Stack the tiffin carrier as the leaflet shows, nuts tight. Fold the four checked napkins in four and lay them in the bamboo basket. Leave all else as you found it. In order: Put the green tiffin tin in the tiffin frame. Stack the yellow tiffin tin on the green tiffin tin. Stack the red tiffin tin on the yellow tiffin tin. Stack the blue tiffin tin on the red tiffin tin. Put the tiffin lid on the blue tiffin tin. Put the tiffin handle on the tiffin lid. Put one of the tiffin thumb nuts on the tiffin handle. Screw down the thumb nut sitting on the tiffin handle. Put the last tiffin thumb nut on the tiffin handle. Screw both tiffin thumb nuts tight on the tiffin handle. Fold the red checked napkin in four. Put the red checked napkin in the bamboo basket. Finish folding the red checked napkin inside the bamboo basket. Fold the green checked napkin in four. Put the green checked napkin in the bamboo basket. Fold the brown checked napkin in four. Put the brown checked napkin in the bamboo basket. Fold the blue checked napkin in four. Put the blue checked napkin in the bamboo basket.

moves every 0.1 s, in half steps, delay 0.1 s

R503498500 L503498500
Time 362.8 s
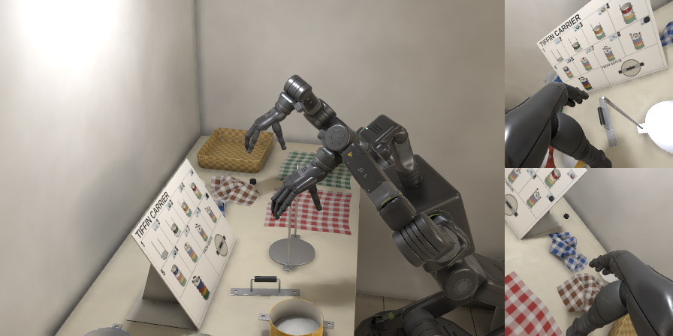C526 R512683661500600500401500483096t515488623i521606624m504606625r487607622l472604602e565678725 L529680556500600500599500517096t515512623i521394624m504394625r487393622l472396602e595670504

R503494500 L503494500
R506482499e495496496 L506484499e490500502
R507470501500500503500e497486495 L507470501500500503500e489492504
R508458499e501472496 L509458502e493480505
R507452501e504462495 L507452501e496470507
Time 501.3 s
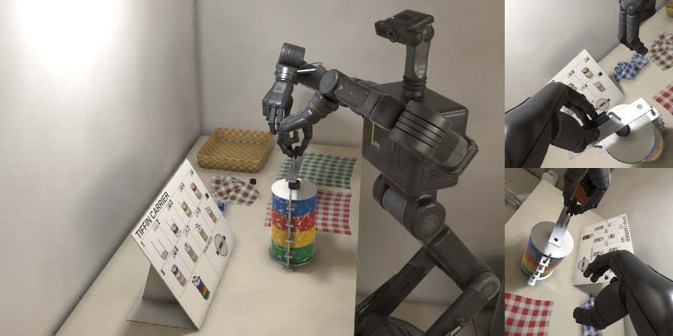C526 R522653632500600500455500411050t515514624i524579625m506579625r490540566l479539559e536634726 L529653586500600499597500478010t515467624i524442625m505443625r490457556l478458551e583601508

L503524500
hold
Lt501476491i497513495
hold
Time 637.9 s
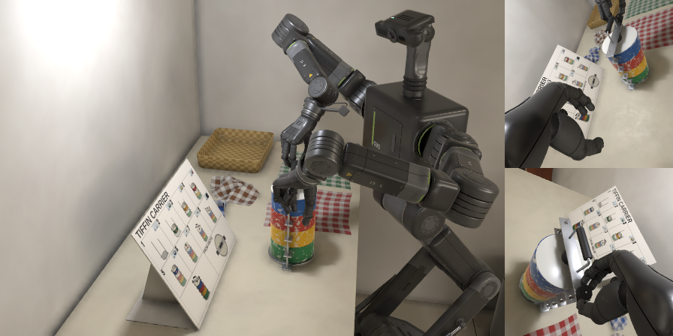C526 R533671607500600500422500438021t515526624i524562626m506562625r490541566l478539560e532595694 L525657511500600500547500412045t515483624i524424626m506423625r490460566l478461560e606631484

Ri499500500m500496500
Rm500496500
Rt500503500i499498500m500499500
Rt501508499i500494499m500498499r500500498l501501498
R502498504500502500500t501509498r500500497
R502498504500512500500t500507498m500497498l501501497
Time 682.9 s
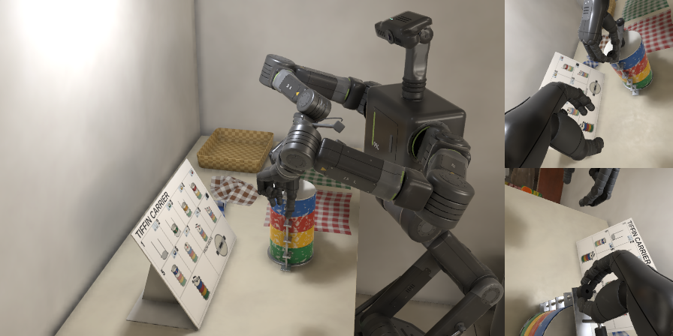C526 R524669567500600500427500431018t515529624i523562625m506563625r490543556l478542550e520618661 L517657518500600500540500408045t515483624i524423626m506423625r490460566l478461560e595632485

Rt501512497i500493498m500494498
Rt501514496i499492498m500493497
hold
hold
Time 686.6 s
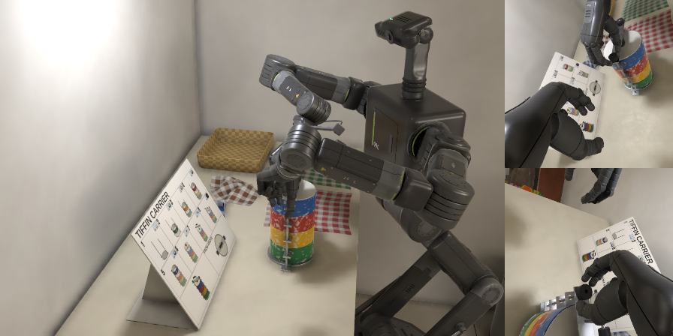C526 R524670567500600500427500431030t515524624i524570626m507570626r490541565l478540558e520619661 L517657518500600500540500408045t515483624i524424626m506423625r490460566l478461560e595632485

R501458498r500499501l500499501 L502496501500486500500t500495500m500505500
R501440498 L502496501500476500500t500499500i500502500m500501500
R502432501 L502496501500470500500t501492499i500504499m500503499r500500499l501500499
R500438513500498500500 L502494501500466500500t500498500i500501500m500502500r500499500l501500500
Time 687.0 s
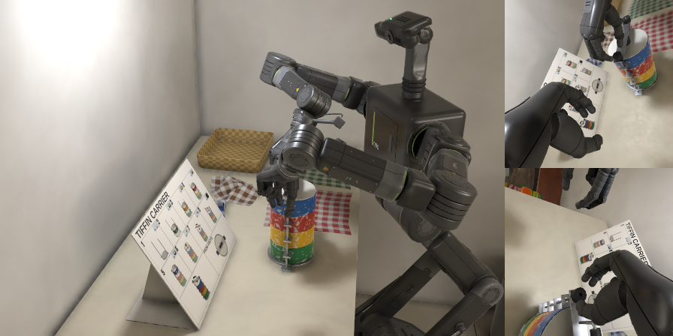C526 R524662567500600500427500431030t515524624i524570626m507570626r490540566l478539560e521614661 L517657518500600500549500413036t515479625i524429626m506428625r490460566l478461560e598632484

R499450530500494500500e506478531 L502494501499466502500t500494499i500504499m500503499r500500499l500500499
R497462554500494500500 L500496503499468502500t500502500i500499500m500500501r500500501l500500501
R495466576500492500500 L500496503500468500500
R493472590500492500500 L502496504500468500500
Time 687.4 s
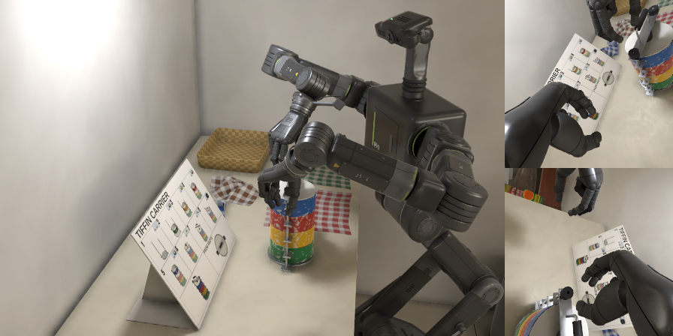C526 R523653573500600500430500429030t515524624i524570626m507570626r490540566l478539560e522611671 L517656518500600500568500426029t515475624i524432625m506430625r490460566l479461560e602632483

R493478597500494500500 L502494501500466500500
R497486596500494500500e511510594 L502496501500466500500r500500499
R499492590500492500500e515512589 L502496501500466500500l500500499
R500496582500492500500 L502498501499468502500
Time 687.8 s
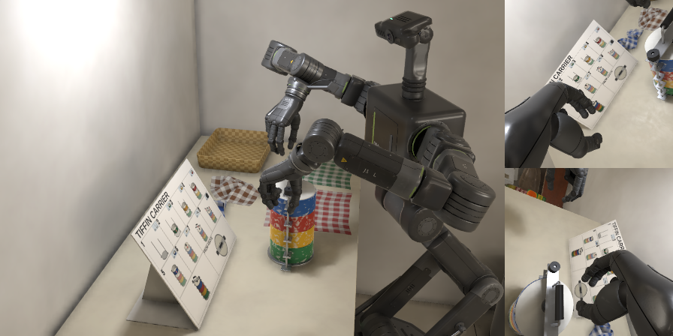C526 R522650591500600500433499426030t515524624i524570626m507570626r490540566l478539560e524614689 L516656518500600500583500444032t515477624i524430625m506429626r490460566l479461560e605632482

R499496580501492498500 L502496501499468502500
R502500579501492498500 L503498503500468500500
R505500579500492500500 L502496504500468500500
R507500580500494500500 L502498504500466500500
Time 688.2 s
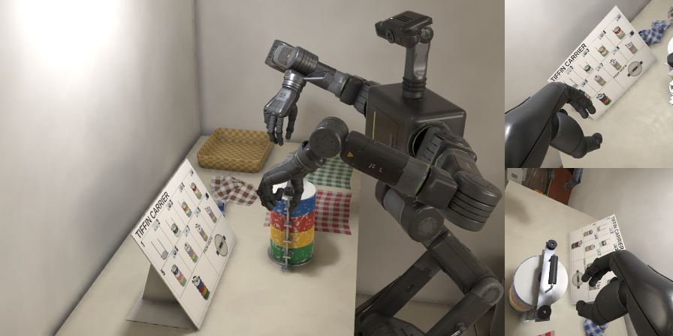C526 R522649607500600500437500422030t515524624i524570626m507570626r490540566l478539560e528618705 L517656518500600500593500463032t515477624i524430625m506429626r490460566l479461559e607632481

R508500582500494500500 L502498510500466500500e504490501
R511502581501492498500e543524577 L505498517500466500500e500486503
R511504581500492500500e550526577 L505496525500468500500
R511504581500492500500 L506496531500468500500
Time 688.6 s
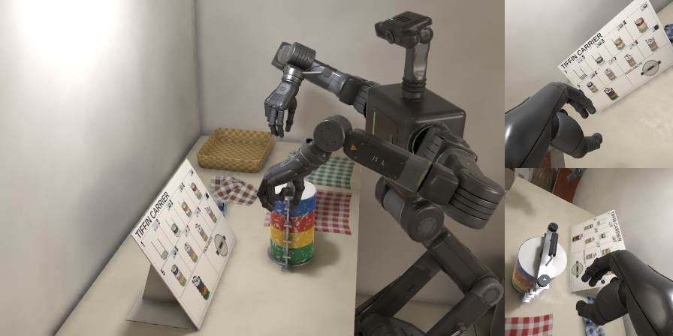C526 R524650622500600500441500419030t515524624i524570626m507570626r490540566l478539560e536624720 L517656520500600500599500486032t515477624i524430625m506429626r490460566l479461559e608630482

R514508581500492500500 L506498536500468500500
R515508580501492498500 L506498543498466499500
R516508578500494500500 L506498549498466499500
R514510565500494500500 L508498553500466500500
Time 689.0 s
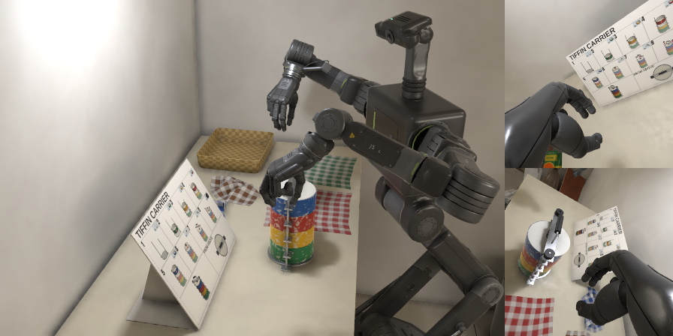C526 R526652638500600499445499416030t515524624i524570626m507570626r490540566l478539560e548631734 L518656527500600500600500508032t515477624i524430625m506429626r490460566l479461559e603627483

R509508546 L510498554500468500500
R505504522 L511498556500468500500e458466523
R502500507 L508500556500466500500
L510502557500466500500
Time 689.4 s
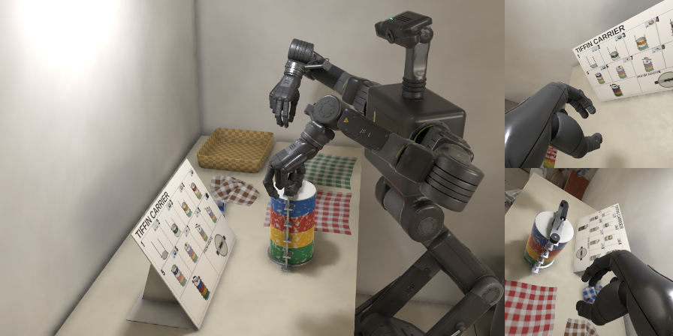C526 R528653646500600499447499415030t515524624i524570626m507570626r490540566l478539560e554634739 L520655538500600500596500530032t515477624i524430625m506429626r490460566l479461559e595621488

L510504560500466500500
L511510569500468500500
R500498500 L512518574501468498500
L514526581501468498500e424470564
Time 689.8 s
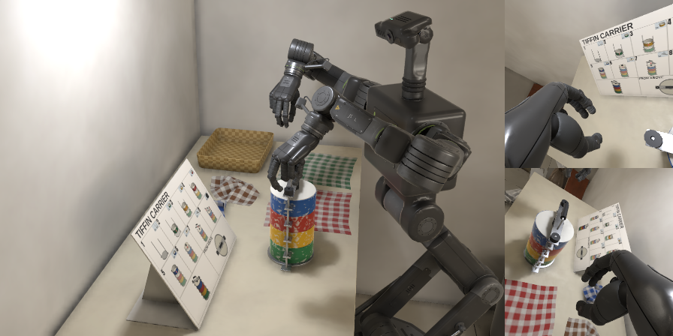C526 R528653646500600499447499415030t515524624i524570626m507570626r490540566l478539560e554633739 L522657550499600500586501550032t515477624i524430625m506429626r490460566l479461559e582615496

L514528581500468500500e425468573
L513524570500472500500e442462571
L509518552500480500500e463462558
L507508526e485474534
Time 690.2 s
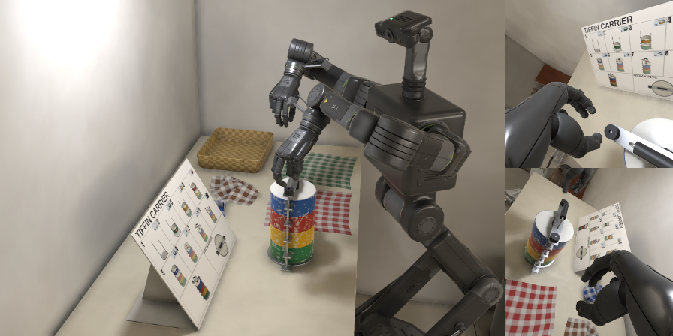C526 R528653646500600499447499415030t515524624i524570626m507570626r490540566l478539560e554633739 L524662565500600499575501567032t515477624i524430625m506429626r490460566l479461559e570608509

L504502508502496501500
hold
hold
hold
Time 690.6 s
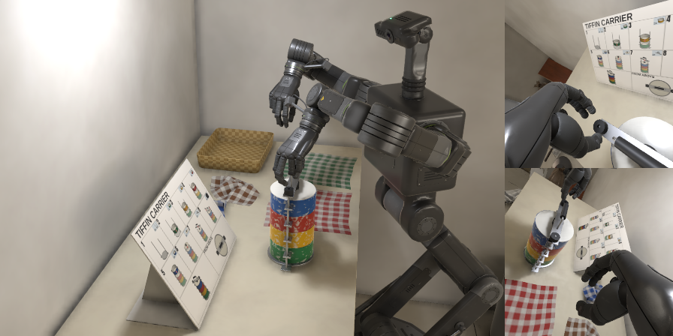C526 R528653646500600499447499415030t515524624i524570626m507570626r490540566l478539560e554633738 L524663567499600500573501569032t515477624i524430625m506429626r490460566l479461559e570607511

hold
hold
L500498500
R501498496
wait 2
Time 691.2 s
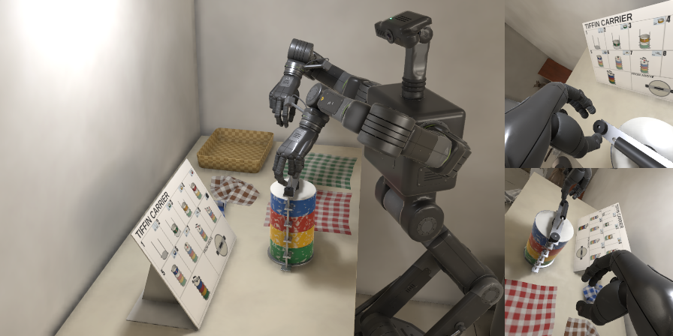C526 R528653646500600499447499415030t515524624i524570626m507570626r490540566l478539560e554633738 L524663568499600500573501569032t515477624i524430625m506429626r490460566l479461559e570607511

hold
L501504498
L503510500
L503518500
L501522498
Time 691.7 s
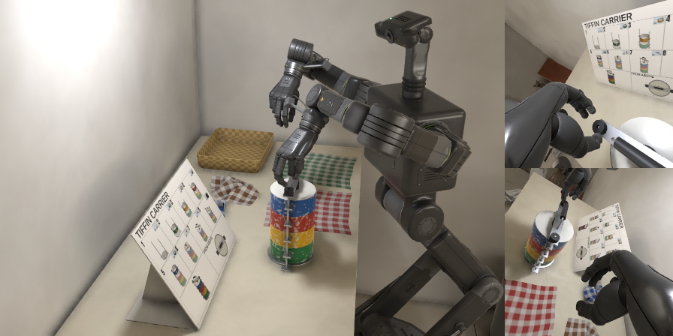C526 R528653646500600499447499415030t515524624i524570626m507570626r490540566l478539560e554633738 L524664568499600500573501569032t515477624i524430625m506429626r490460566l479461559e569607511

L501526498
L501524498
L501520498
L501514498
